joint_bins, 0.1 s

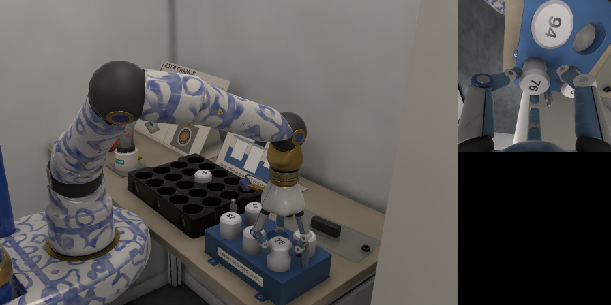R joints -77 -45 -107 107 -48 66 6, 334 -338 111, 0 -1 -100, 95 -30 0, 44, tips 0 -30 146, 26 15 146, -26 15 146. Torso joints 531. Base. Camera -319 -881 673, 63 68 -39, 74 -68 2

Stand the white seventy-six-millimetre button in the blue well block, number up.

127 127 127 129 127 127 129 52 128 128 128 128 128 128 128 128 128 128 128 128 128
